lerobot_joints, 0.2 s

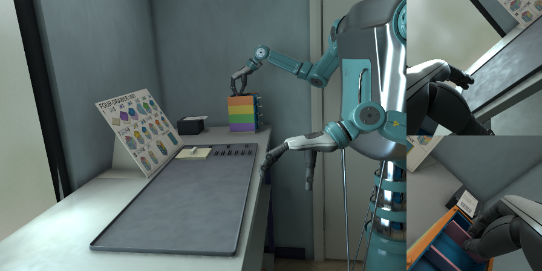R joints 5 55 35 94 51 -76 -2, 432 -624 987, 7 -6 -100, 95 -28 9, 0, tips 15 42 124, 21 54 125, 4 54 126. L joints -22 20 -5 141 -7 -51 24, 388 243 883, 42 0 -91, -91 0 -42, 96, tips 15 12 123, 21 -106 124, 4 -106 125. Torso joints 316. Base. Camera 532 989 1184, 6 -97 -23, -99 -3 -9
{"right_j1.pos": 4.5, "right_j2.pos": 55.2, "right_j3.pos": 35.1, "right_j4.pos": 93.8, "right_j5.pos": 51.4, "right_j6.pos": -76.3, "right_j7.pos": -2.2, "right_grip.pos": 0, "right_thumb_x.pos": 15.4, "right_thumb_y.pos": 41.5, "right_thumb_z.pos": 124.3, "right_index_x.pos": 20.8, "right_index_y.pos": 54.3, "right_index_z.pos": 125.5, "right_middle_x.pos": 4.3, "right_middle_y.pos": 54.3, "right_middle_z.pos": 125.7, "left_j1.pos": -21.7, "left_j2.pos": 19.9, "left_j3.pos": -4.9, "left_j4.pos": 140.9, "left_j5.pos": -6.8, "left_j6.pos": -50.7, "left_j7.pos": 24.1, "left_grip.pos": 100, "left_thumb_x.pos": 15.2, "left_thumb_y.pos": 12.0, "left_thumb_z.pos": 123.1, "left_index_x.pos": 21.2, "left_index_y.pos": -105.7, "left_index_z.pos": 124.2, "left_middle_x.pos": 4.1, "left_middle_y.pos": -106.2, "left_middle_z.pos": 125.3, "t1.pos": 316.2, "forward.pos": 0.0, "left.pos": 0.0, "turn_left.pos": 0.0}

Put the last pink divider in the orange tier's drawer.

{"right_j1.pos": 4.4, "right_j2.pos": 54.9, "right_j3.pos": 34.9, "right_j4.pos": 93.6, "right_j5.pos": 51.2, "right_j6.pos": -76.0, "right_j7.pos": -2.4, "right_grip.pos": 0, "right_thumb_x.pos": 17.1, "right_thumb_y.pos": 57.7, "right_thumb_z.pos": 117.5, "right_index_x.pos": 20.0, "right_index_y.pos": 42.9, "right_index_z.pos": 120.8, "right_middle_x.pos": 4.5, "right_middle_y.pos": 49.1, "right_middle_z.pos": 123.3, "left_j1.pos": -21.7, "left_j2.pos": 19.9, "left_j3.pos": -5.0, "left_j4.pos": 140.9, "left_j5.pos": -6.8, "left_j6.pos": -50.8, "left_j7.pos": 24.1, "left_grip.pos": 100, "left_thumb_x.pos": 15.2, "left_thumb_y.pos": 12.0, "left_thumb_z.pos": 123.1, "left_index_x.pos": 21.2, "left_index_y.pos": -105.6, "left_index_z.pos": 124.2, "left_middle_x.pos": 4.1, "left_middle_y.pos": -106.2, "left_middle_z.pos": 125.3, "t1.pos": 316.2, "forward.pos": 0.0, "left.pos": 0.2, "turn_left.pos": 0.0}
